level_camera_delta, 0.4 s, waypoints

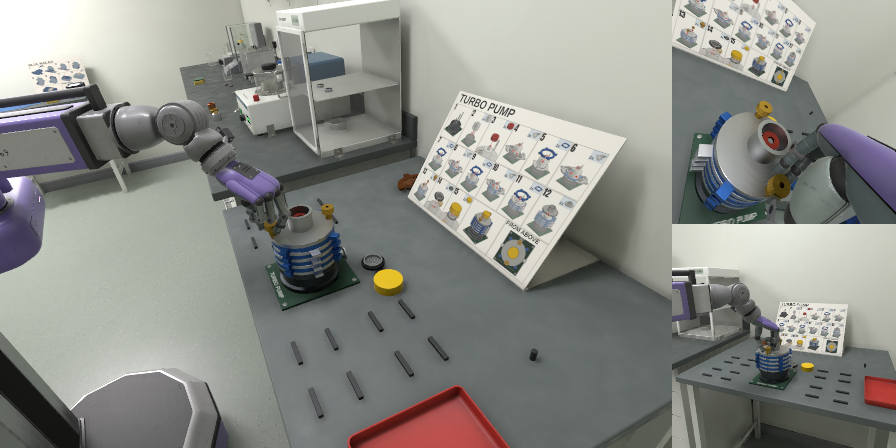R -164 363 585, -1 100 -1, 96 1 -29, 21, tips 15 29 122, 24 67 123, 6 64 123, -8 32 78, -18 32 70. Base. Camera 516, -6 54 84, 99 11 0

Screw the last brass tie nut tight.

R501500500501535499496t501503499i500497500m500497499r500500499l500500501 B500500500
